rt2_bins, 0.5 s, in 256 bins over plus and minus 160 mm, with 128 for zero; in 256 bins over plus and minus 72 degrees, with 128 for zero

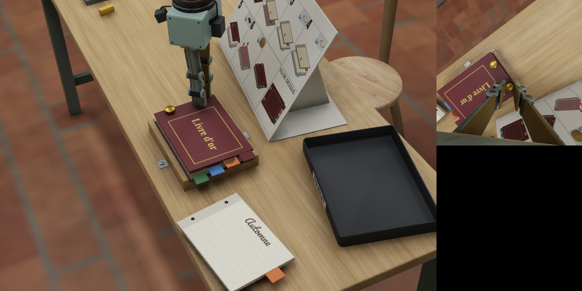R 793 -464 88, 0 0 -100, -69 -73 0, 22. Camera 1245 753 1130, -27 -68 -68, -91 41 -5

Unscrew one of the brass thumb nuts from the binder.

0 128 128 128 128 128 125 209
